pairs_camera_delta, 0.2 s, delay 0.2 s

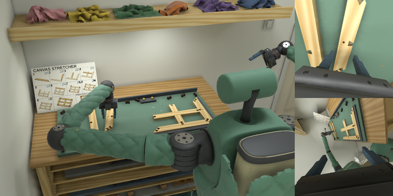R 647 -190 1776, -85 52 12, 50 71 49, 110. L -237 114 1831, 0 84 54, 100 -3 5, 59. Base. Camera 1168, 0 -84 -55

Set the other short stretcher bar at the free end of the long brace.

R: position x=+0 y=+0 z=+0 rotation rx=+0.0 ry=+0.0 rz=-0.1 | L: position x=-1 y=+23 z=+15 | base forward=+0 left=+0 turn_left=+0.0
